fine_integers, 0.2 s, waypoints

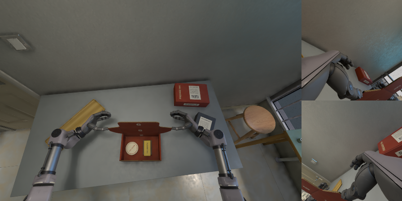R 458 -128 186, 0 100 -9, 100 0 -2, 70, tips 14 4 124, 24 89 125, 5 90 125, -15 90 121, -37 88 110. L 456 247 186, 1 -100 -9, -100 -1 2, 70, tips 15 -4 124, 24 -89 125, 5 -90 125, -15 -90 122, -37 -89 109. Base. Head 0 63. Camera 223 0 905, 45 0 -89, 0 -100 0
45846,-12769,18632,-12791,-12622,-11498,7000,1447,443,12432,2437,8926,12504,500,8960,12517,-1460,8950,12122,-3656,8752,10954,45608,24721,18553,12903,-12544,11565,6990,1518,-447,12439,2435,-8916,12536,500,-8958,12510,-1459,-8955,12181,-3697,-8942,10889,0,0,0,-13,11011

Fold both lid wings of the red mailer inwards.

43142,-11900,18635,-12778,-12669,-11537,6966,1471,489,12437,2441,8856,12501,500,8979,12519,-1480,8967,12122,-3656,8952,10940,42970,23725,18654,12919,-12650,11601,6933,1504,-476,12439,2464,-8919,12539,500,-8938,12509,-1507,-8983,12184,-3684,-8943,10935,-23,-10,-3,78,11002
